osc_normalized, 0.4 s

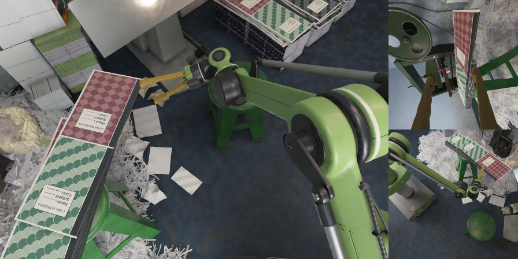R 756 586 700, -30 92 -25, 7 -24 -97, 96. Camera 232 352 1482, 45 9 -89, 8 -100 -6

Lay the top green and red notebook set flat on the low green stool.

[-0.029, 0.159, -0.287, 0.167, 0.052, -0.014, -0.77]
